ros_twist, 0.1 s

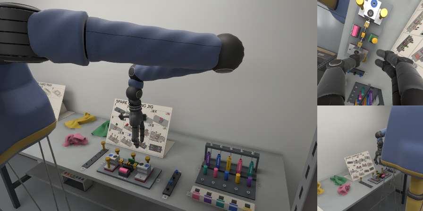R 499 -290 972, 0 0 -100, 94 33 0, 29, tips 0 -26 177, 15 26 178, -15 25 178. Base. Camera -276 -783 1543, 83 40 -38, 42 -91 -3

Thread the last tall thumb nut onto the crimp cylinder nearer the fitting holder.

twist: {linear: {x: 0.037, y: 0.184, z: 0.018}, angular: {x: -0.06, y: -0.02, z: 2.09}}
gripper: {position: 0.029}
thumb: {thumb_x: 0.000, thumb_y: 0.000, thumb_z: 0.000}
index: {index_x: 0.000, index_y: 0.000, index_z: 0.000}
middle: {middle_x: 0.000, middle_y: 0.000, middle_z: 0.000}
cmd_vel: {linear: {x: 0.000, y: 0.000}, angular: {z: 0.00}}
